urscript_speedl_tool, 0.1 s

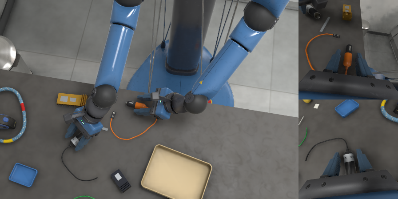R -243 1212 324, -51 75 -42, -64 0 77, 46. L -25 1210 451, -77 61 18, 23 0 97, 42. Base. Camera 1240, 0 93 36, 100 0 0

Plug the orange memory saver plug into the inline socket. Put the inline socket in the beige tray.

speedl(in_tool([-0.014, 0.002, 0.024, 0.00, 0.00, 0.00]), a=5) # right
rq_move(130) # right
speedl(in_tool([-0.021, 0.010, 0.019, 0.00, 0.00, 0.00]), a=5) # left
rq_move(141) # left
set_base([0.000, 0.000, 0.00])
